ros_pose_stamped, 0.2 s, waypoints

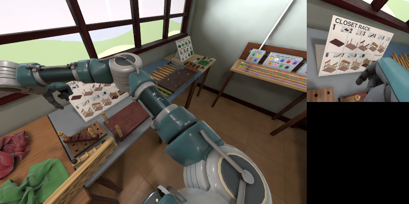R 665 22 318, -1 1 -100, 82 -57 -2, 26, tips 15 19 124, 15 76 125, 7 44 74, -10 40 66, -21 39 59. Base. Camera 114 -55 669, 53 -48 -70, -67 -74 0
pose: {position: {x: 0.6645, y: 0.0217, z: 0.3179}, orientation: {x: -0.885, y: -0.465, z: 0.005, w: 0.006}}
gripper: {position: 0.0258}
thumb: {thumb_x: 0.0147, thumb_y: 0.0188, thumb_z: 0.1241}
index: {index_x: 0.0150, index_y: 0.0756, index_z: 0.1253}
middle: {middle_x: 0.0067, middle_y: 0.0435, middle_z: 0.0739}
ring: {ring_x: -0.0097, ring_y: 0.0402, ring_z: 0.0660}
little: {little_x: -0.0214, little_y: 0.0394, little_z: 0.0593}
base: {forward: 0.0000, left: 0.0000, turn_left: 0.000}

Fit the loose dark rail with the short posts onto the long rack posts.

pose: {position: {x: 0.6657, y: 0.0224, z: 0.3172}, orientation: {x: -0.885, y: -0.465, z: 0.005, w: 0.007}}
gripper: {position: 0.0260}
thumb: {thumb_x: 0.0149, thumb_y: 0.0193, thumb_z: 0.1241}
index: {index_x: 0.0150, index_y: 0.0757, index_z: 0.1253}
middle: {middle_x: 0.0067, middle_y: 0.0438, middle_z: 0.0735}
ring: {ring_x: -0.0098, ring_y: 0.0402, ring_z: 0.0658}
little: {little_x: -0.0209, little_y: 0.0395, little_z: 0.0588}
base: {forward: -0.0080, left: 0.0309, turn_left: 0.000}
